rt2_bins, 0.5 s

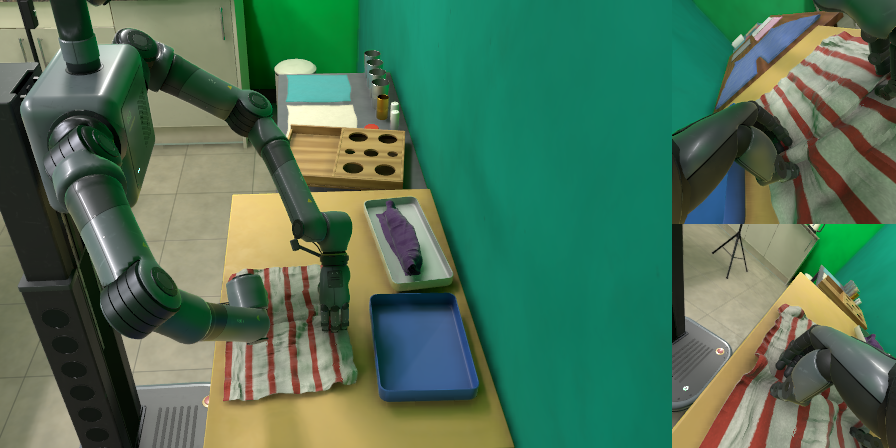R 319 -134 17, 1 -1 -100, 4 100 -1, 18, tips 16 25 124, 25 62 125, 6 58 125, -13 54 121. L 500 -136 17, 0 0 -100, 0 100 0, 25, tips 16 -19 124, 25 -62 125, 6 -59 125, -14 -59 121. Base. Camera 425 -1170 1077, 7 80 -60, 100 -8 1

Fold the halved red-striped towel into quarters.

0 128 128 128 128 128 128 234 128 126 128 128 122 128 128 122 128 128 125 128 128 128 128 128 128 128 248 128 129 128 127 135 128 128 134 128 129 134 128 128 128 128
